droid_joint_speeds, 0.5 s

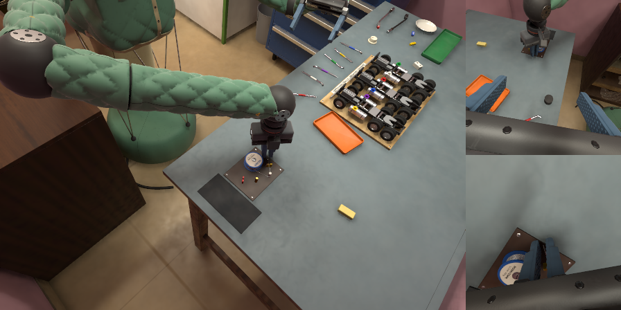R joints 105 24 -113 89 100 -71 -82, 864 -25 818, 8 1 -100, 60 80 5, 10. L joints 50 47 -19 115 -83 84 -28, 726 242 1044, 26 -76 -60, -97 -23 -13, 110. Torso joints 501. Camera 1100 -446 1532, -35 40 -85, 66 75 7

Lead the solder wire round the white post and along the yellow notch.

[0.10, 0.06, 0.02, 0.10, -0.02, 0.01, 0.04, 0.91, 0.00, 0.00, 0.00, 0.00, 0.00, 0.00, 0.00, 0.00, 0.000]
